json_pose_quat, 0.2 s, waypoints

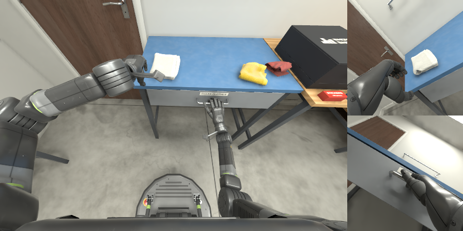R 594 -218 27, 93 21 -31, 30 7 95, 0, tips 64 96 80, 23 80 105, 5 84 111, -13 79 106, -32 70 91. L 549 124 282, 42 0 -91, -91 0 -42, 52, tips 15 -14 124, 21 -80 125, 4 -80 125, -13 -81 122, -27 -83 109. Base. Head 0 48. Camera 147 1 599, 54 0 -84, 0 -100 0
{"right": {"position": [0.594, -0.218, 0.027], "rotation": [0.368, 0.505, 0.632, 0.459], "gripper": 0.000, "thumb": [0.064, 0.096, 0.080], "index": [0.023, 0.080, 0.105], "middle": [0.005, 0.084, 0.111], "ring": [-0.013, 0.079, 0.106], "little": [-0.032, 0.070, 0.091]}, "left": {"position": [0.549, 0.124, 0.282], "rotation": [0.151, -0.690, 0.691, -0.153], "gripper": 0.052, "thumb": [0.015, -0.014, 0.124], "index": [0.021, -0.080, 0.125], "middle": [0.004, -0.080, 0.125], "ring": [-0.013, -0.081, 0.122], "little": [-0.027, -0.083, 0.109]}, "base": [0.000, 0.000, 0.000], "head": [-0.002, 0.838]}

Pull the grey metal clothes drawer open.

{"right": {"position": [0.587, -0.218, 0.023], "rotation": [0.366, 0.507, 0.631, 0.459], "thumb": [0.065, 0.096, 0.079], "index": [0.023, 0.081, 0.105], "ring": [-0.013, 0.078, 0.106], "little": [-0.032, 0.067, 0.090]}, "left": {"position": [0.549, 0.124, 0.281], "rotation": [0.152, -0.691, 0.690, -0.153], "thumb": [0.015, -0.013, 0.124], "index": [0.021, -0.081, 0.125], "ring": [-0.012, -0.080, 0.122]}, "head": [-0.002, 0.833]}
